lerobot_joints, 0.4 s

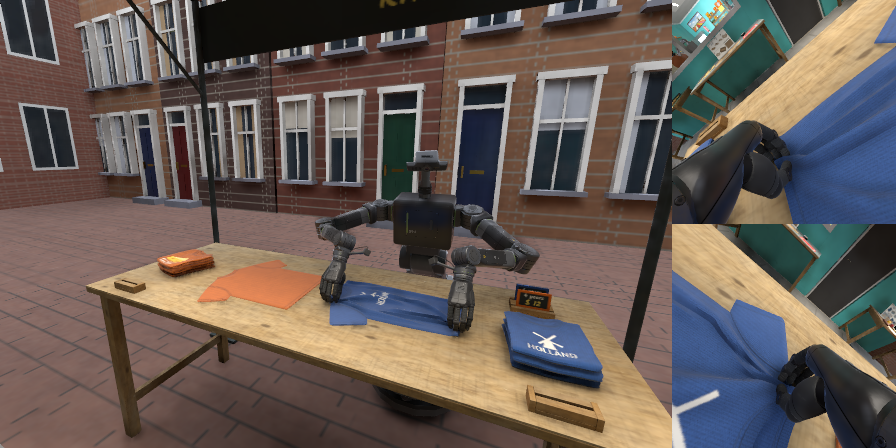R joints 84 41 -76 88 -129 68 -130, 644 -208 13, 0 0 -100, 100 0 0, 8, tips 18 45 117, 20 64 123, 4 71 123, -13 76 122, -28 79 109. L joints 76 38 -63 87 46 -73 44, 645 206 14, 1 0 -100, -100 0 -1, 9, tips 17 -44 117, 20 -65 123, 4 -72 123, -13 -76 122, -27 -78 109. Torso joints 184. Base. Camera 1614 242 545, -88 -41 -22, -42 91 0
{"right_j1.pos": 84.2, "right_j2.pos": 40.8, "right_j3.pos": -75.5, "right_j4.pos": 87.6, "right_j5.pos": -128.9, "right_j6.pos": 68.2, "right_j7.pos": -130.5, "right_grip.pos": 8, "right_thumb_x.pos": 17.6, "right_thumb_y.pos": 45.1, "right_thumb_z.pos": 116.7, "right_index_x.pos": 20.4, "right_index_y.pos": 64.2, "right_index_z.pos": 122.8, "right_middle_x.pos": 3.9, "right_middle_y.pos": 71.1, "right_middle_z.pos": 123.1, "right_ring_x.pos": -12.6, "right_ring_y.pos": 76.5, "right_ring_z.pos": 121.8, "right_little_x.pos": -27.6, "right_little_y.pos": 78.5, "right_little_z.pos": 109.2, "left_j1.pos": 76.3, "left_j2.pos": 38.2, "left_j3.pos": -63.0, "left_j4.pos": 87.3, "left_j5.pos": 45.7, "left_j6.pos": -73.2, "left_j7.pos": 44.3, "left_grip.pos": 9, "left_thumb_x.pos": 17.3, "left_thumb_y.pos": -44.4, "left_thumb_z.pos": 117.3, "left_index_x.pos": 20.5, "left_index_y.pos": -64.7, "left_index_z.pos": 122.8, "left_middle_x.pos": 4.5, "left_middle_y.pos": -72.1, "left_middle_z.pos": 123.2, "left_ring_x.pos": -12.6, "left_ring_y.pos": -76.4, "left_ring_z.pos": 121.9, "left_little_x.pos": -27.5, "left_little_y.pos": -78.1, "left_little_z.pos": 109.5, "t1.pos": 184.1, "forward.pos": 0.0, "left.pos": 0.0, "turn_left.pos": 0.0}

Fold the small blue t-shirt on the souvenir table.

{"right_j1.pos": 84.0, "right_j2.pos": 40.9, "right_j3.pos": -75.6, "right_j4.pos": 87.6, "right_j5.pos": -129.0, "right_j6.pos": 68.1, "right_j7.pos": -130.4, "right_grip.pos": 5, "right_thumb_x.pos": 16.1, "right_thumb_y.pos": 39.8, "right_thumb_z.pos": 121.1, "right_index_x.pos": 20.4, "right_index_y.pos": 59.3, "right_index_z.pos": 123.3, "right_middle_x.pos": 3.8, "right_middle_y.pos": 63.9, "right_middle_z.pos": 123.5, "right_ring_x.pos": -12.6, "right_ring_y.pos": 61.8, "right_ring_z.pos": 121.9, "right_little_x.pos": -27.7, "right_little_y.pos": 63.6, "right_little_z.pos": 109.1, "left_j1.pos": 75.9, "left_j2.pos": 38.3, "left_j3.pos": -63.1, "left_j4.pos": 87.5, "left_j5.pos": 45.6, "left_j6.pos": -73.1, "left_j7.pos": 44.4, "left_grip.pos": 7, "left_thumb_x.pos": 16.2, "left_thumb_y.pos": -39.3, "left_thumb_z.pos": 121.2, "left_index_x.pos": 20.6, "left_index_y.pos": -59.7, "left_index_z.pos": 123.2, "left_middle_x.pos": 4.5, "left_middle_y.pos": -63.8, "left_middle_z.pos": 123.9, "left_ring_x.pos": -12.6, "left_ring_y.pos": -61.9, "left_ring_z.pos": 122.0, "left_little_x.pos": -27.6, "left_little_y.pos": -64.2, "left_little_z.pos": 109.5, "t1.pos": 184.0, "forward.pos": -0.1, "left.pos": 0.0, "turn_left.pos": 0.0}
